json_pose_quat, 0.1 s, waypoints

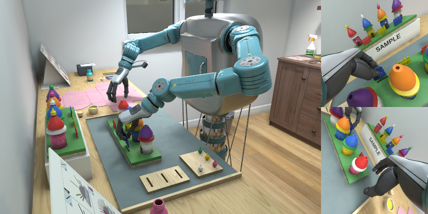R 489 -78 125, 1 -1 -100, 87 50 0, 60, tips 15 9 124, 21 84 126, 4 84 125. L 549 227 88, 11 -24 -96, -99 0 -11, 0, tips 15 -41 124, 22 -54 125, 5 -55 126. Base. Camera 753 1012 520, -37 -85 -37, -92 40 -1
{"right": {"position": [0.489, -0.078, 0.125], "rotation": [0.005, 0.502, 0.865, -0.001], "gripper": 0.060, "thumb": [0.015, 0.009, 0.124], "index": [0.021, 0.084, 0.126], "middle": [0.004, 0.084, 0.125]}, "left": {"position": [0.549, 0.227, 0.088], "rotation": [0.046, 0.696, -0.705, 0.127], "gripper": 0.000, "thumb": [0.015, -0.041, 0.124], "index": [0.022, -0.054, 0.125], "middle": [0.005, -0.055, 0.126]}, "base": [0.000, 0.000, 0.000]}

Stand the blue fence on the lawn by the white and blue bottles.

{"right": {"position": [0.489, -0.077, 0.126], "rotation": [0.005, 0.507, 0.862, 0.000]}, "left": {"position": [0.549, 0.226, 0.079], "rotation": [0.046, 0.696, -0.705, 0.128], "thumb": [0.020, -0.072, 0.108], "index": [0.019, -0.034, 0.115], "middle": [0.005, -0.042, 0.119]}}
